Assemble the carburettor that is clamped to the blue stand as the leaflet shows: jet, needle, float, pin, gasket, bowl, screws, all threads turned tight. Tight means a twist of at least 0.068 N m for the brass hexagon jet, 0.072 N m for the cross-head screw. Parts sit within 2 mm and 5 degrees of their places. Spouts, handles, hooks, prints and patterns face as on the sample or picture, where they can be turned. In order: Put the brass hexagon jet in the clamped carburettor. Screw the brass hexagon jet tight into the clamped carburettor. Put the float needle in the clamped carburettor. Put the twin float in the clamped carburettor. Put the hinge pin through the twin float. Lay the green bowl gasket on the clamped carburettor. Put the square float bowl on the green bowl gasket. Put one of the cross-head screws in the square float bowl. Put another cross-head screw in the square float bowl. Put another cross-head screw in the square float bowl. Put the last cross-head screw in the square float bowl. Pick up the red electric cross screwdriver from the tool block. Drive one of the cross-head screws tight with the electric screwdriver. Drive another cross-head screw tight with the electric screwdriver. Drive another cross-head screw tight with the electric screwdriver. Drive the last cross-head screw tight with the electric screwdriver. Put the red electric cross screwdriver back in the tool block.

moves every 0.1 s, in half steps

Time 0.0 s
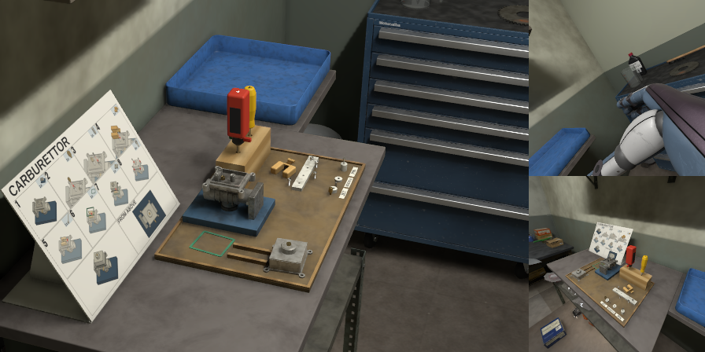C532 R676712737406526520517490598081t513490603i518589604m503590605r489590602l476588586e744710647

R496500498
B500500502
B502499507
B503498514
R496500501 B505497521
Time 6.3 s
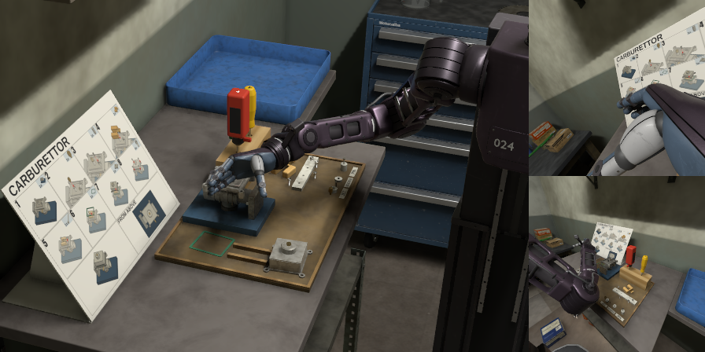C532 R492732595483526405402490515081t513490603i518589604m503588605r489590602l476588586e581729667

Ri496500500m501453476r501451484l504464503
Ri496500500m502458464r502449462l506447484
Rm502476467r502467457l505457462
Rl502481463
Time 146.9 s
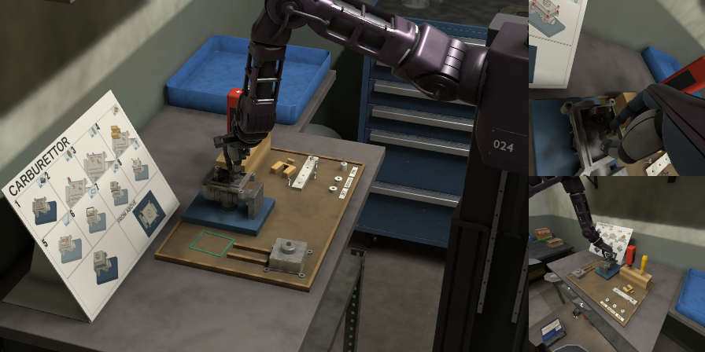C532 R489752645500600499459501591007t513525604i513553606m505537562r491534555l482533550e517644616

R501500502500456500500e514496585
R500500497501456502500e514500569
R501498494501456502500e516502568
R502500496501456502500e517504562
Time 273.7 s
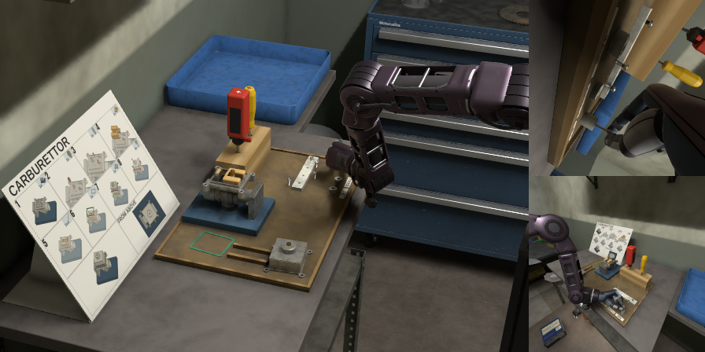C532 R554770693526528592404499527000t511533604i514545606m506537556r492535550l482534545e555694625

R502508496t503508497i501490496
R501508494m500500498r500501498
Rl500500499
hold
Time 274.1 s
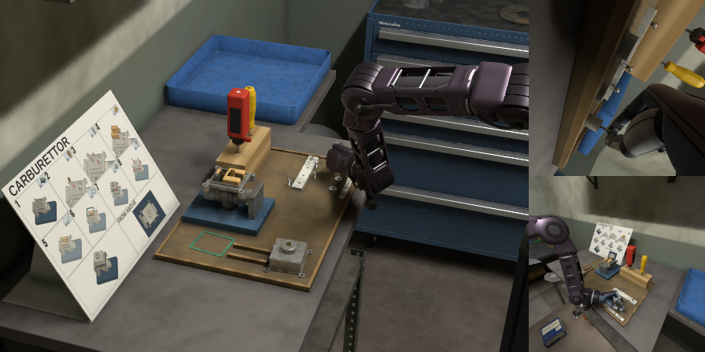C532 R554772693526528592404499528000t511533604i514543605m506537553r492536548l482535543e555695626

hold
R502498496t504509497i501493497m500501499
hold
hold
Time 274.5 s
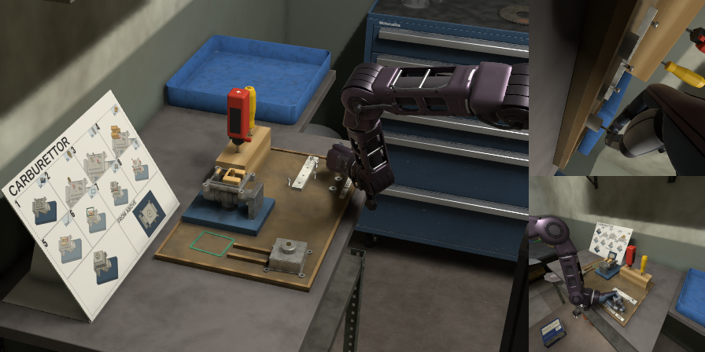C532 R554772693526528592404499528000t512534604i514543605m506538553r491536547l482535543e555695626

hold
Rt503507498i501494498
Rt501503499i500498499
Rt500499500i500501500
Rt500497500i500503500
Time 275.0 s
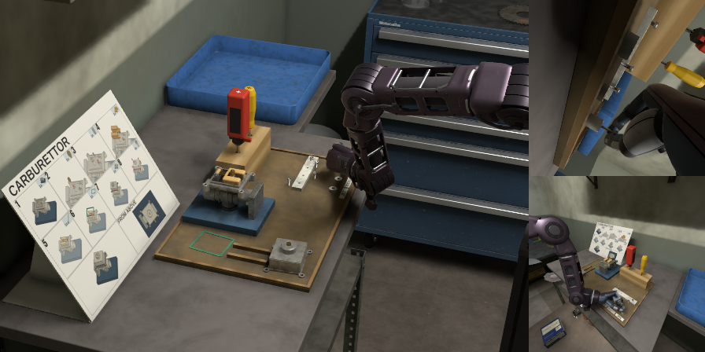C532 R554772693526528592404499528000t512533604i514544605m506538552r491536547l482535543e555695626

Rt500495500i499504500
hold
Rt500498500
Ri500503500m500500502r500499503l500499503
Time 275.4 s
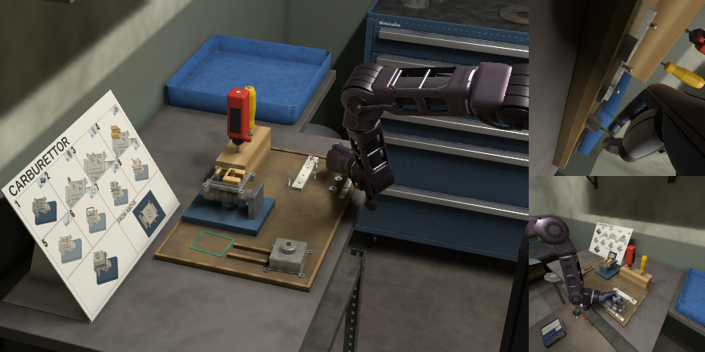C532 R554772693526528592404499527002t512529604i513548605m506538552r491536547l482535543e555695625

Rt501499500i500503500m500498504
Rm500498507r500497504l501499505
Rm500499503r500498503
Rm500500502r500498503l501499503
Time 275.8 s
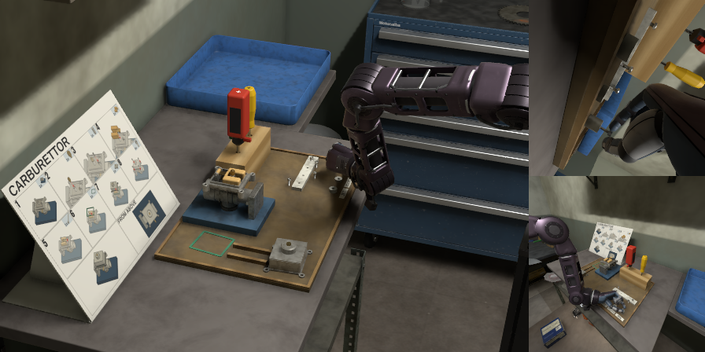C532 R554772693526528592404499527003t512528604i513551605m506536558r492533552l482533548e555695626

R500498497t500499501m499500502r500500502l500499502
Rr500500502l500500501
Rl500500501
R499500496i499501500m500500502
R498500494r500501501
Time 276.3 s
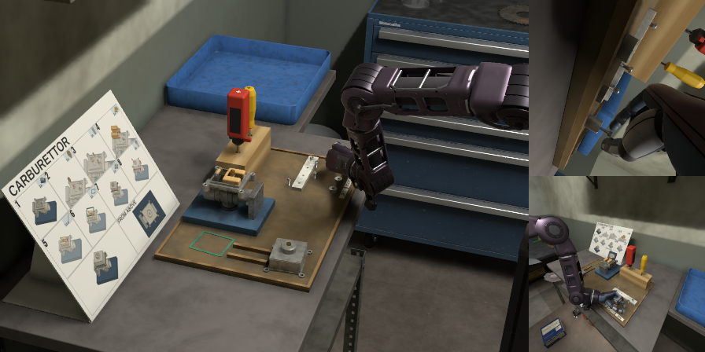C532 R553772693526528592404499528004t512527605i513552605m505536561r492533554l482533550e555695626

Rm500500502
R501500494
hold
hold
R500498497
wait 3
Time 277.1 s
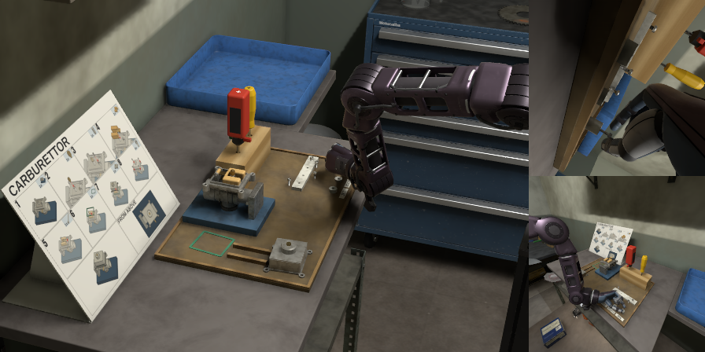C532 R553772692526528592404499528005t512527605i513552605m505536562r492534555l482533550e555695625

hold
R502498499
hold
hold
hold
hold
R503498498
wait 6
Rt500506500i500495500
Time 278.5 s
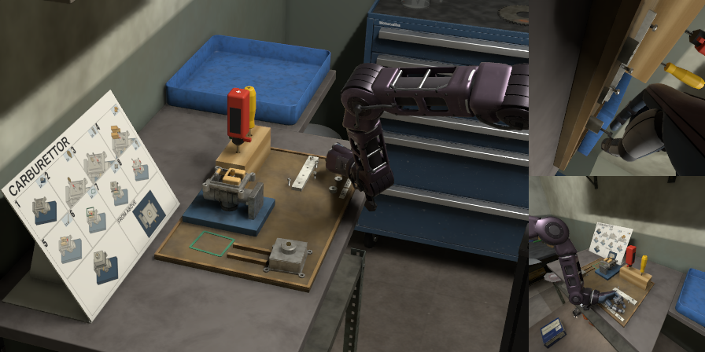C532 R554772693526528592404499528005t512527605i513552605m505536562r492534555l482533550e555695626

hold
Rt500506500i500495500
Rt501506500i501495500
Rt501504499i501497499
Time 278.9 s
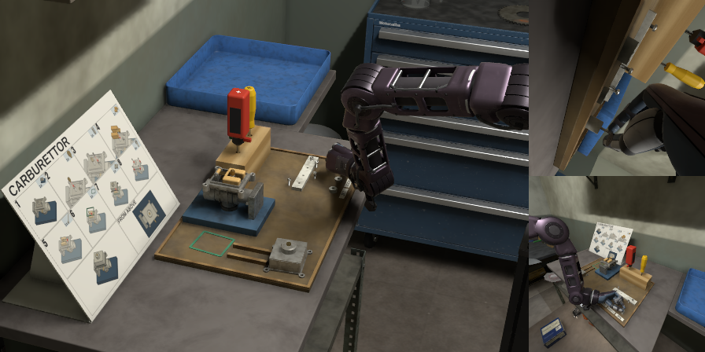C532 R554772693526528592404499528000t512532605i513548606m505536562r492534555l482533550e555695626

Rt501507497i501493497m500500498r500500498l500500498
Rm500500497
Rt500509497i501491497r500500497l501500498
R500500497i501492498m500500497l501501498
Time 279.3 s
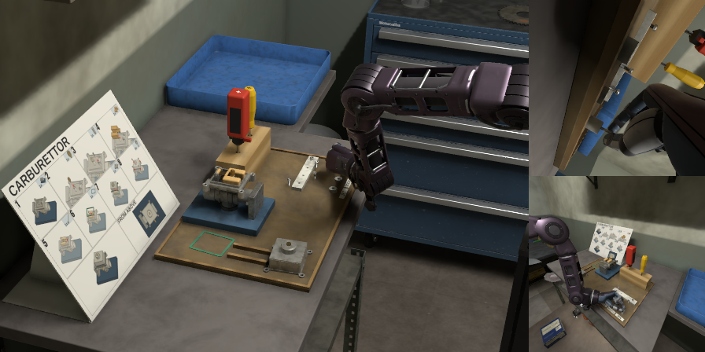C532 R554772693526528592404499528000t512533604i513547605m505536560r492534553l482533548e555695626

Rm500500497r500500498
hold
R502498499t502508498m500500498r500501498l500500498
hold
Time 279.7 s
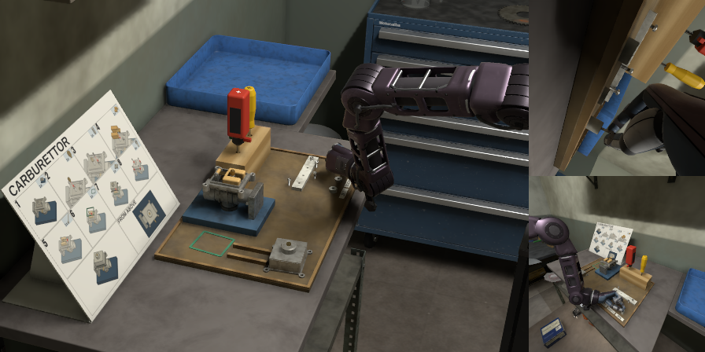C532 R553772693526528592404499528000t512533605i513547606m505536557r492534551l482534546e555695626

R503496498
R503494498
hold
R500492497
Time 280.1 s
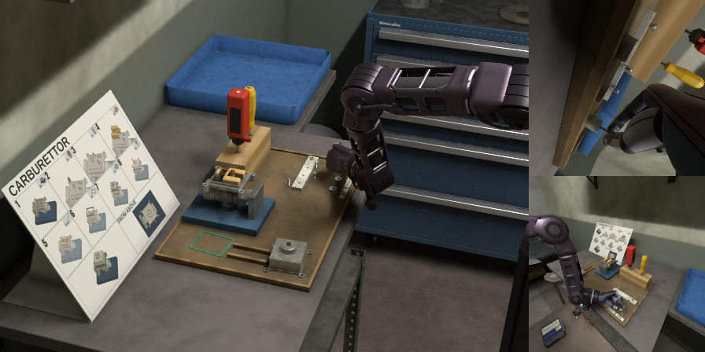C532 R554771693526528592404499527000t513533605i513547606m505536556r492535550l482534545e555695625

R500492497
R500492497
hold
hold
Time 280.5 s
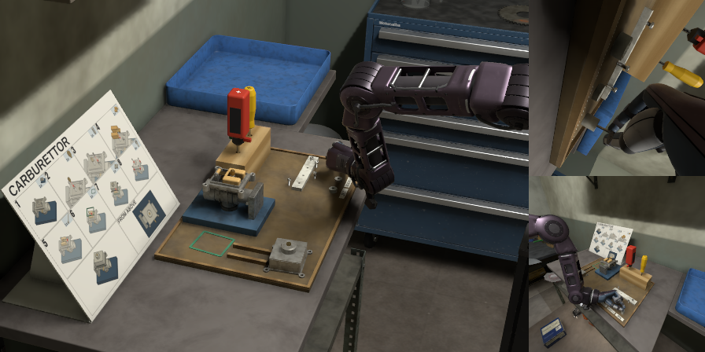C532 R554770693526528592404499528000t513533605i513547606m505536556r492535550l482534545e555694625

hold
R500494497
R500492497
R502488499
R503490498
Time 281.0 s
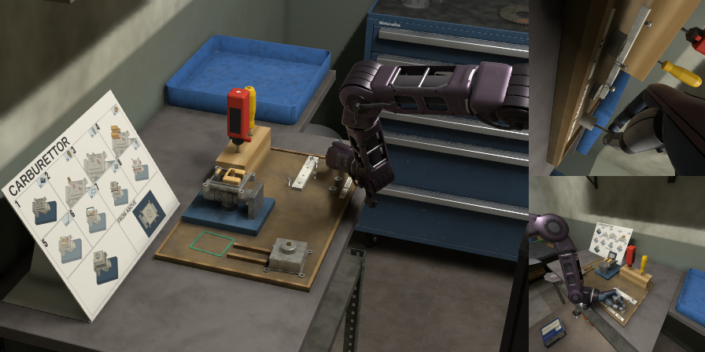C532 R554769693526528592404499528000t513533605i513547606m505536556r492535550l482534545e554693625

R503488498
R502490496
R500488497
R500488497
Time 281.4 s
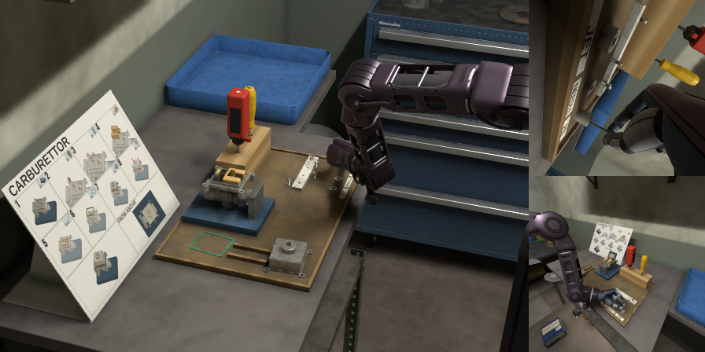C532 R554768693526528592404499527000t513533605i513547606m505536556r492535550l482534545e553692624

R500484497
R500484497
R500486497502500499500
hold
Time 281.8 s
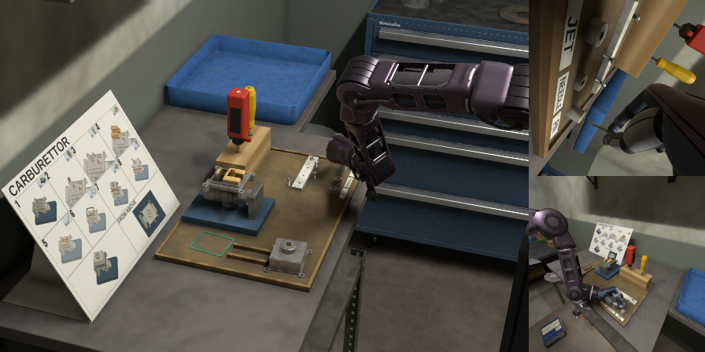C532 R554765693526528592404499527000t513533605i513547606m505536556r492535550l482534545e552690623

hold
hold
R499486496498500501500
R494476492494500502500
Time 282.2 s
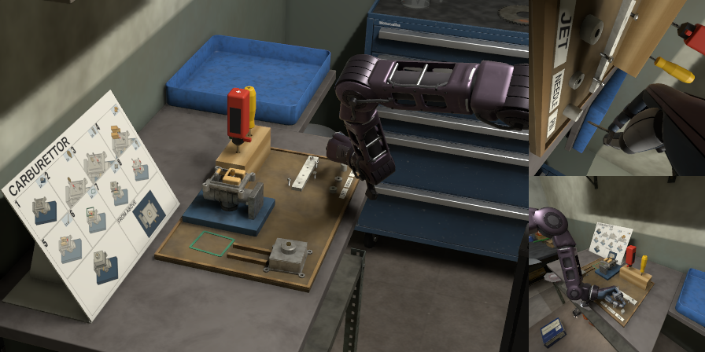C532 R553764693526528592404499527000t513533605i513547606m505536556r492535550l482534545e552689623

R479472486485500506500
R466478478474502509500
R457480472468502511500
R453482468465500514500
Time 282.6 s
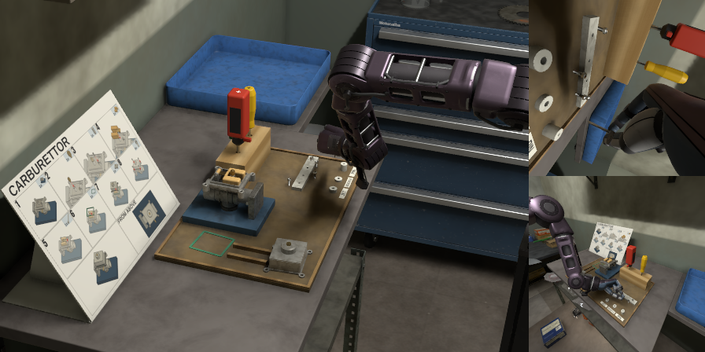C532 R546760688524545586404498528000t513533605i513547606m505536556r492535550l482534545e548681617

R453482468465500514500
R452480469464500512500
R452480469464502512500
R453480470464502512500e494462479
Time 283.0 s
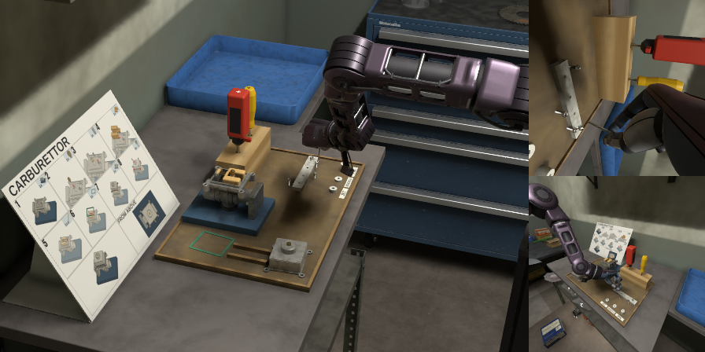C532 R538758683520564574404497529000t513533605i513547606m505536556r492535550l482534545e544673609

R457484472467502512500e498466487
R459486476471500512500e505462504
R462486476473500510500e514456522
R463486478473500510500e524450542
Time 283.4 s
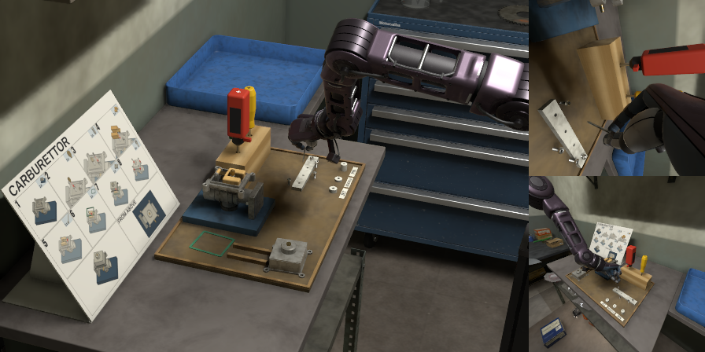C532 R528755677515580558405496530000t513533605i513547606m505536556r492535550l482534545e545666609

R466486478473500510500e529452548
R463486478471500512500e535454554
R458484474467500512500e542458559
R453484470465502514500e548464564
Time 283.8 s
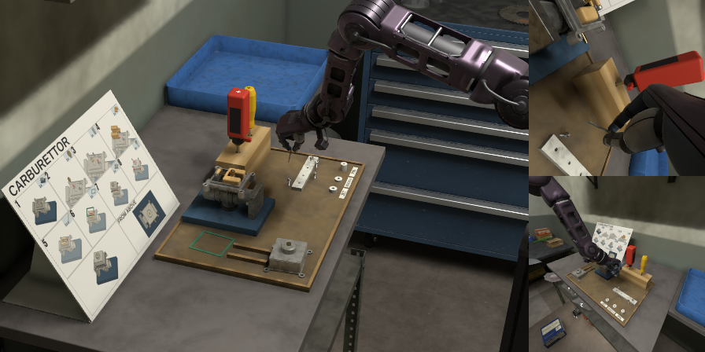C532 R521753674509590543405495531000t513533605i513547606m505536556r492535550l482534545e552656619

R453484470464502512500e552474566
R453484470462500513500e554488569
R453484470464500515500e556500568
R453484470464500515500e555512566
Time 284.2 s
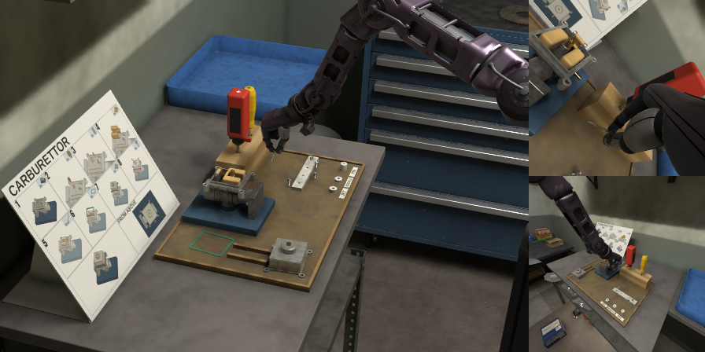C532 R511751667500599517406494534000t513533605i513547606m505536556r492535550l482534545e562652632

R452484469465500514500e551524562
R453486470464500512500t500508497m500501499
R452486469462502513500
R453486470464502515500
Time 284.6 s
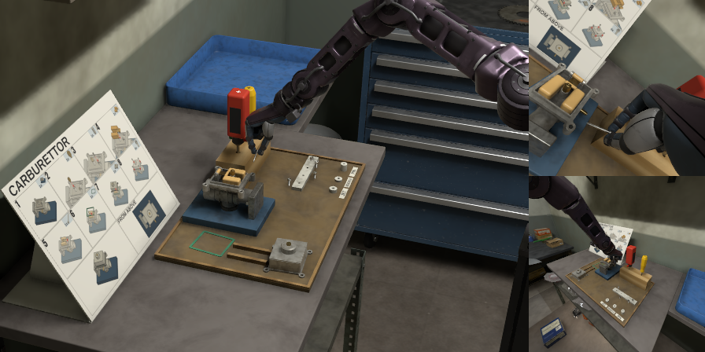C532 R501748661492599493407495536000t512533605i513547606m505537555r492535550l482534545e571657642

R456486471465500514500
R459490476471500512500e508550517
R464494482477500510500
R470504490485500506500t501506498l500501500
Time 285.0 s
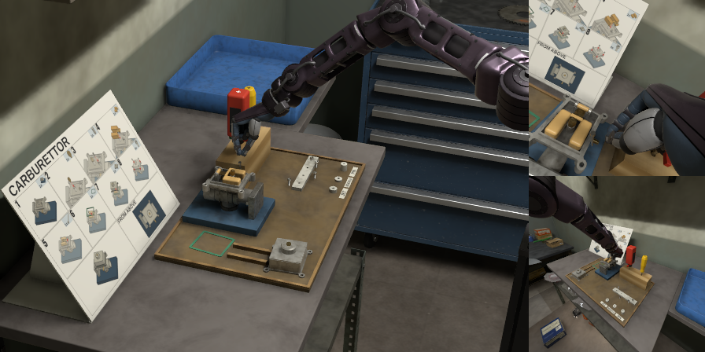C532 R493747657485596475407495537000t512536604i514544605m505537555r492535550l482534545e574666646

R476510498491500504500
R479518506
R479522508
R480524510500500500500
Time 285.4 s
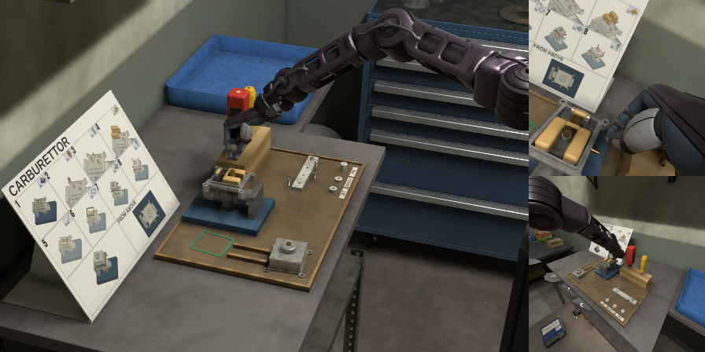C532 R488751659483595472407495537000t512536604i514544605m505537555r492535550l482534545e572674645

R480522510
R488514507t501505499i501496499
R494506502t501504499m500500501
Rl500499501
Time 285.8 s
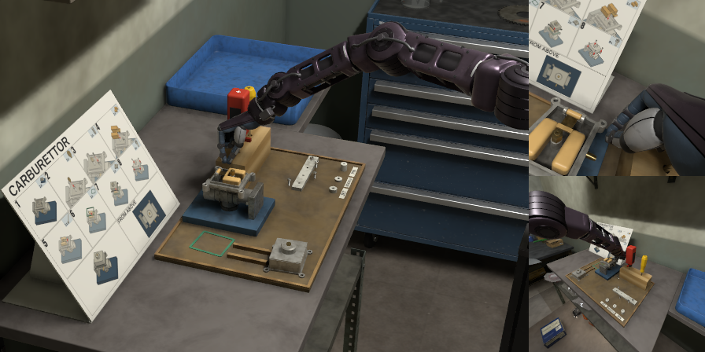C532 R486754661483594472407495537000t512536604i514545605m505537556r492535550l482534545e569680643

Rr500500501
Rt501503499i500496499m500499501
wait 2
R513492490
R527486482
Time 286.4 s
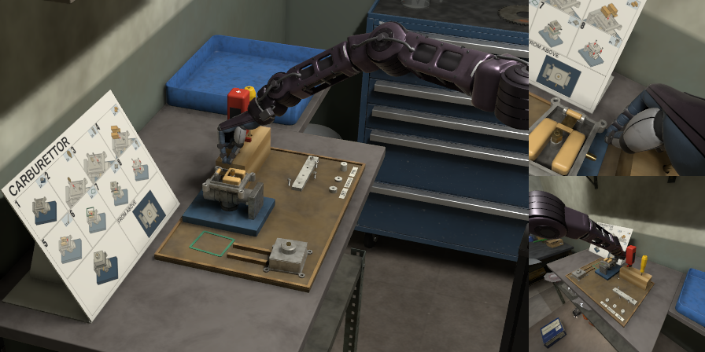C532 R486753660483594472407495537000t512535604i514544606m505536557r492535551l482534546e569680643

R537470480
R534456482
R524434489504500499500
R516416495506500498500
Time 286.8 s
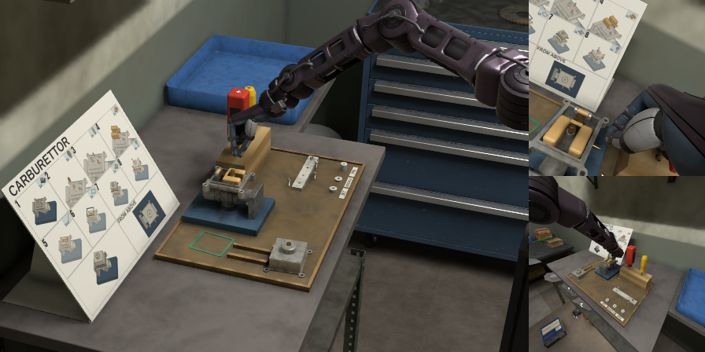C532 R492746658483595473407494537000t512535604i514544606m505536557r492535551l482534546e574667647

R517416502509498498500
R524426509512498496500
R536450515519498496500
R546472521527498492500
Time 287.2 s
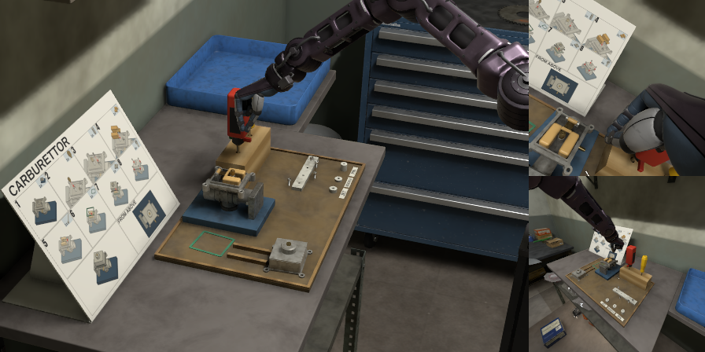C532 R496732660486597481407493536000t512535604i514544606m505536557r492535551l482534546e577652644

R547500520528498494500
R543524518525498494500
R532552513519498496500i501497499
R522572509514498495500
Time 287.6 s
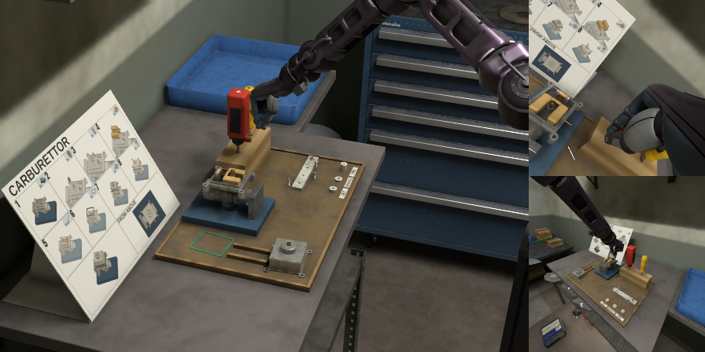C532 R504734664490599496406491534000t512535604i514544606m505536557r492535551l482534546e578648643

R514586502
R510588500506500498500
R506574498
R506556498504500499500
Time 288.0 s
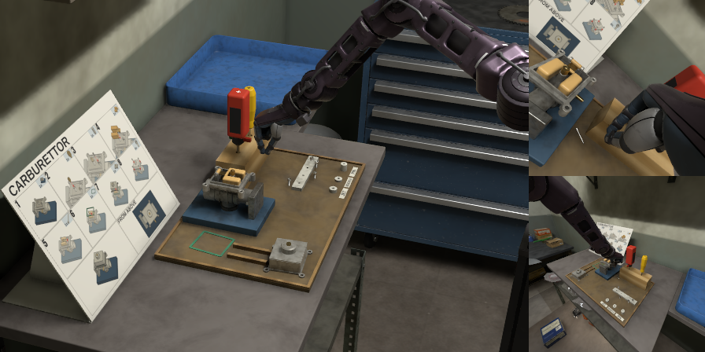C532 R507752665491600501406491533000t512535604i514544606m505536557r492535551l482534546e575660646

R503532498
hold
hold
hold
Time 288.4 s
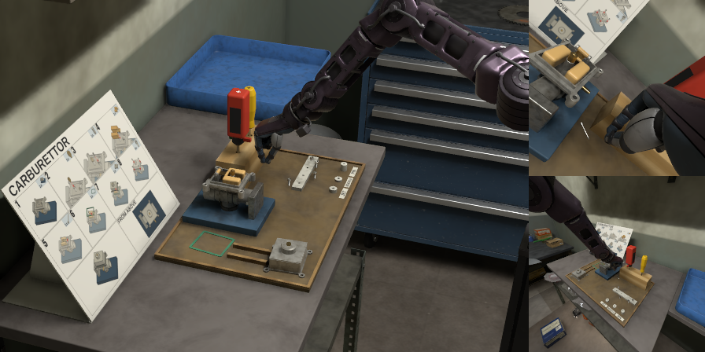C532 R507756666492600503406491532000t512535604i514544606m505536557r492535551l482534546e575663646

Rt501502499i500500499
Rt513508497i499515502m500499508r500500502
Rt531518490i500544499m499510534r499499519l501498508
Rt538529479i504562486m498548548r497522545l498505529
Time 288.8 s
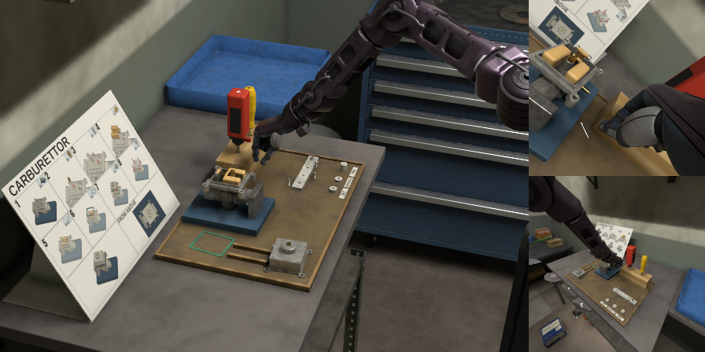C532 R507756666492600503406491532000t533546600i513573608m504537579r492532562l483532550e575663646

Rt527535469i505556478m498586525r492567542l490537540
Rt508535465i508534479m500579499r494583515l482568519
Rt498524476m500546483r497564490l485561501
Rt494514487i504507493r500527485l492531491
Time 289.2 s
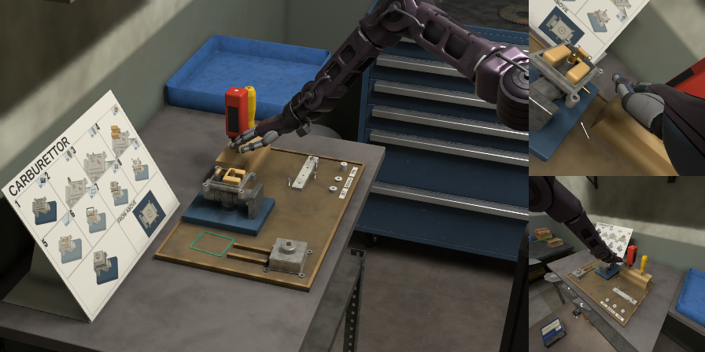C532 R507756665492600502406492532024t551583564i522617585m503623592r486612591l466596579e575663646

Rt496504499i502500500m500495503r500506495l498507494
Rt496494508i502492508m500450515r500476511l501490506
Rt491487514i503485512m501415492r503432502l509457508
Rt483482514i502483513m501423458r505420468l516436485
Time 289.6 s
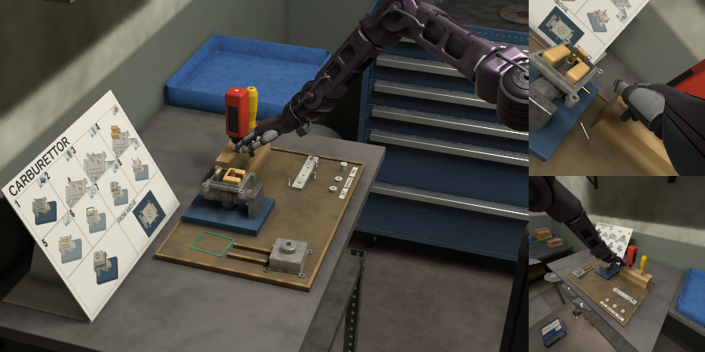C532 R507756666492600503406491532000t545580571i524611592m503575605r487586601l467583586e575663646

Rt482486509i501488508r504446448l514448464
Rt489491505i500491505l510476462
Rt496497500i499493503
Rt499499499m500500495
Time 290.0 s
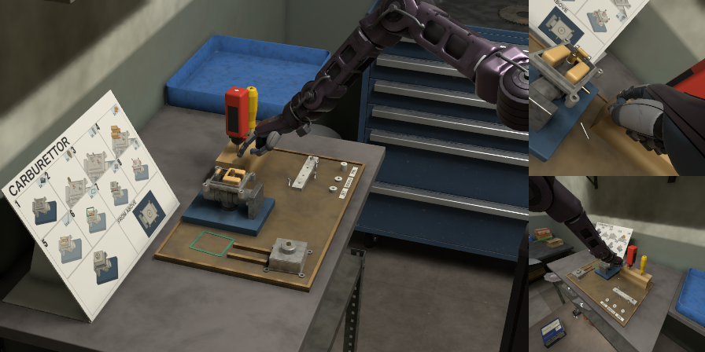C532 R507756666492600503406491532000t528567579i524596601m504533558r491532550l481530549e575663646

R503504498t499499499i500496501m500501495l500501496
R509516496500496500500i500497501l501500498
R515530496500492500500l501500499
R515538496500492500500l500501499
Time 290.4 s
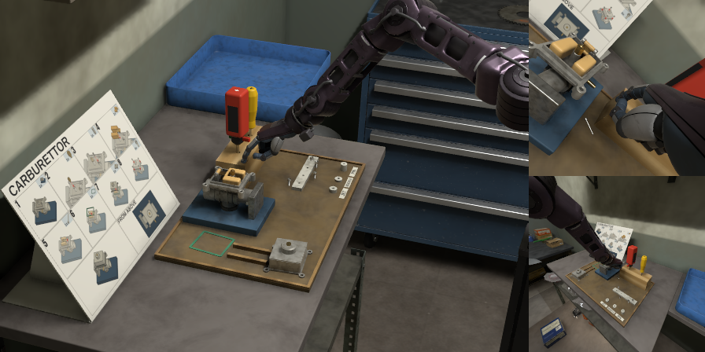C532 R508759665492600502405491530000t527566579i524592602m504534553r492532549l482530547e576666648

R510540497500494500500l500501499
R505538496
R502538496
R502536496
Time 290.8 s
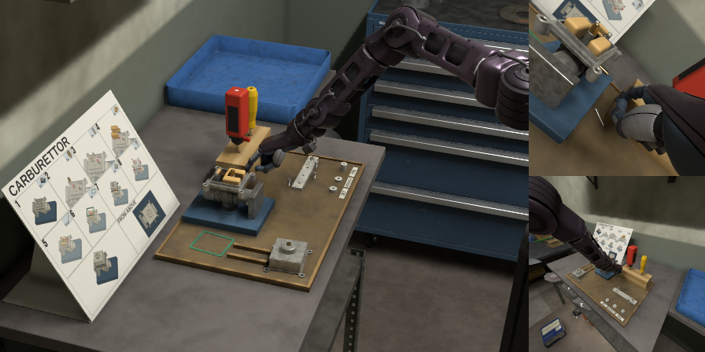C532 R509768665492600502404491528000t527566579i524592602m504534553r492532549l482531546e578674649

R500536497
R502536499503500500500e511552504
R502536499e524562509
R503536498e528560507
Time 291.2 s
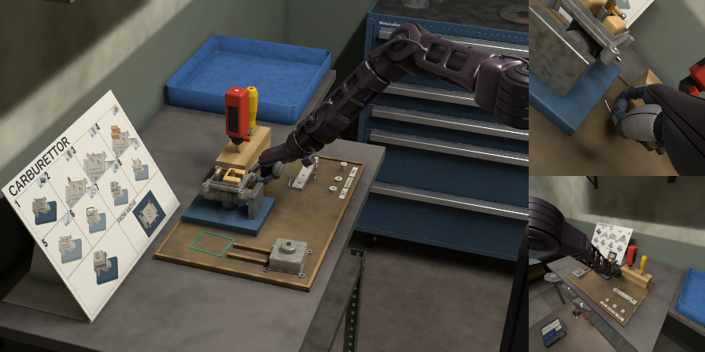C532 R509775665491600503404491528000t527566579i524592602m504534553r492532549l482531546e580683650

R502528499e516550501
R502516496e506528498
Re502512499
hold
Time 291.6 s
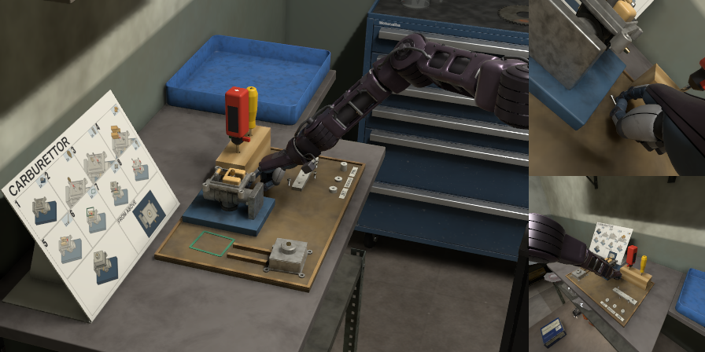C532 R509779665492600503404491528000t527566579i524592602m504534553r492532549l482531546e583690651

R502498499
hold
hold
R499500496
R498502497
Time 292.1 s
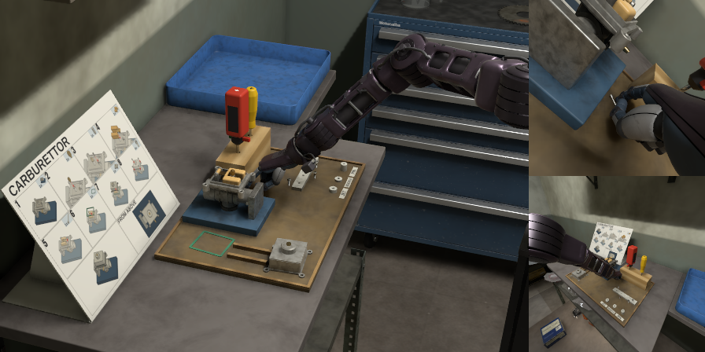C532 R509779666492600503404491528000t527566579i524592602m504534553r492532549l482531546e583690651

hold
R500502497e502512499
R502502499
R503504498
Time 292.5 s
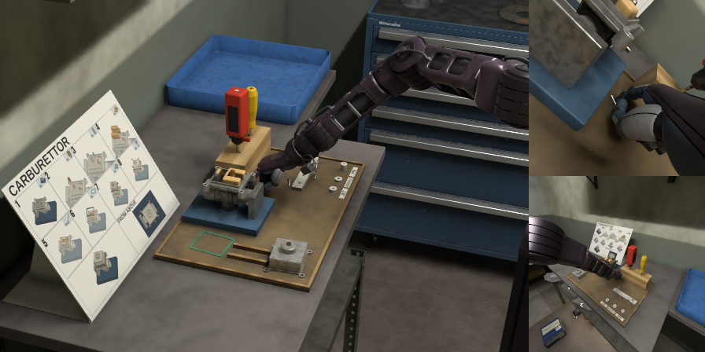C532 R509779666492600503404491528000t527566579i524592602m504534553r492532549l482531546e583692650

hold
R502502496
R500502497
hold
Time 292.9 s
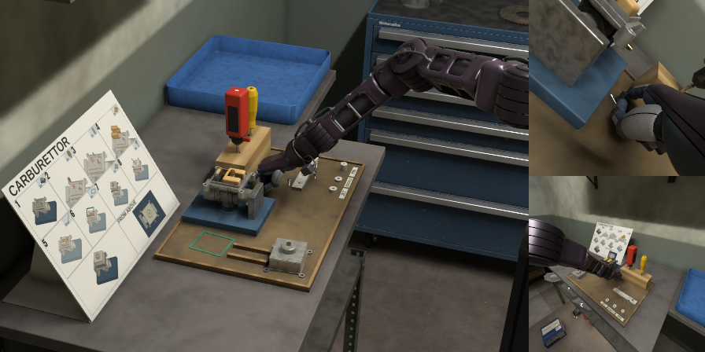C532 R509780666491600503404491528000t527566579i524592602m504534553r492532549l482531546e583692650

R502498496
hold
hold
R500498497
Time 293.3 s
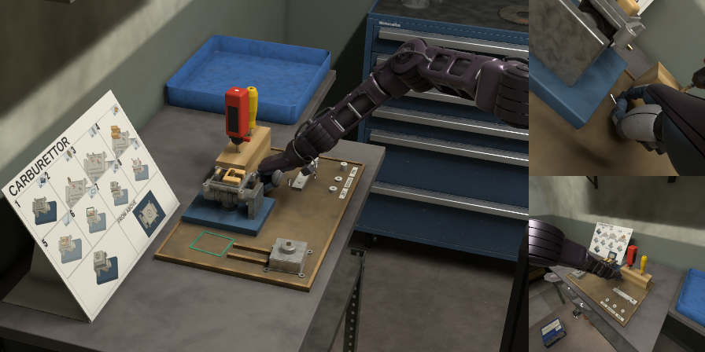C532 R509780666491600503404491528000t527566579i524592602m504534553r492532549l482531546e583692650

hold
hold
hold
R505498496
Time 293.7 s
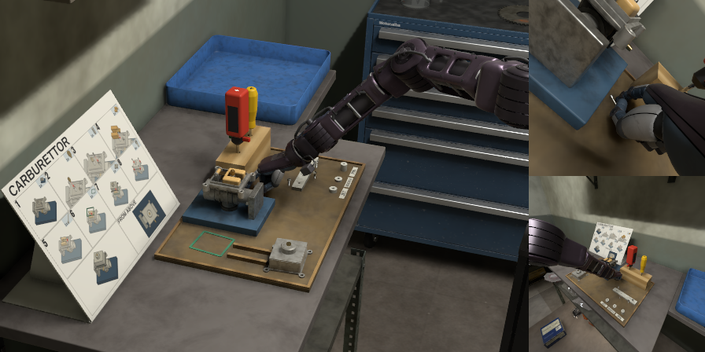C532 R509780666491600503404491528000t527566579i524592602m504534553r492532549l482531546e583692650

R506496495
R509498496
R509498496
R511498494
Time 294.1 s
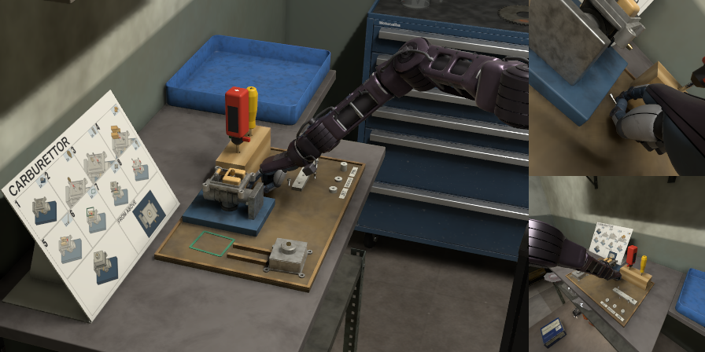C532 R510780665492600503404491528000t527566579i524592602m504534553r492532549l482531546e584692651

R510498493
R510498493
R510498493
R511498494
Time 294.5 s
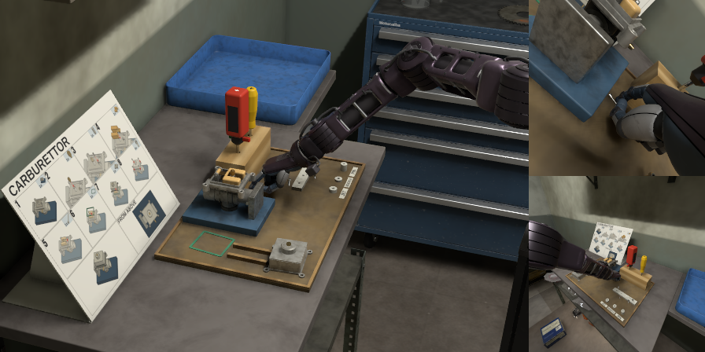C532 R512780665492600503404491528000t527566579i524592602m504534553r492532549l482531546e586692652

R511498494
hold
hold
hold
